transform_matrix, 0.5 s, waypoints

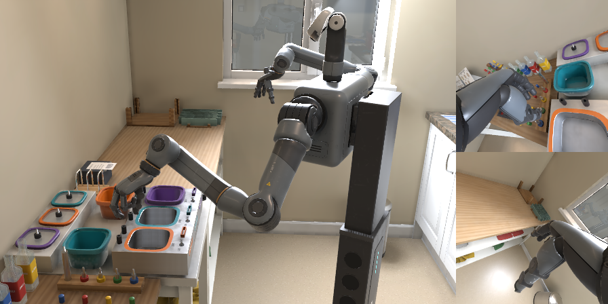R 495 -446 1202, 1 0 -100, 88 -48 1, 96, tips 17 -13 122, 29 106 123, 6 107 125, -18 107 121. L 467 524 1075, 3 6 -100, -47 -88 -7, 32, tips 17 -22 124, 26 -71 124, 6 -71 124, -13 -40 67. Base. Camera -433 1477 1767, 47 -81 -36, -86 -51 1
right matrix: 0.483 0.875 0.011 0.495 0.875 -0.483 -0.003 -0.446 0.002 0.011 -1.000 1.202; gripper: 0.096; thumb: 0.017 -0.013 0.122; index: 0.029 0.106 0.123; middle: 0.006 0.107 0.125; ring: -0.018 0.107 0.121
left matrix: 0.884 -0.467 0.034 0.467 -0.468 -0.881 0.064 0.524 0.000 -0.072 -0.997 1.075; gripper: 0.032; thumb: 0.017 -0.022 0.124; index: 0.026 -0.071 0.124; middle: 0.006 -0.071 0.124; ring: -0.013 -0.040 0.067
base: 0.000 0.000 0.000

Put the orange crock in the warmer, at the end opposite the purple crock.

right matrix: 0.483 0.876 0.007 0.500 0.876 -0.483 -0.003 -0.445 0.000 0.008 -1.000 1.199
left matrix: 0.880 -0.474 0.029 0.472 -0.475 -0.878 0.065 0.524 -0.006 -0.071 -0.997 1.073; thumb: 0.017 -0.022 0.123; middle: 0.006 -0.072 0.124
base: 0.108 0.006 0.105
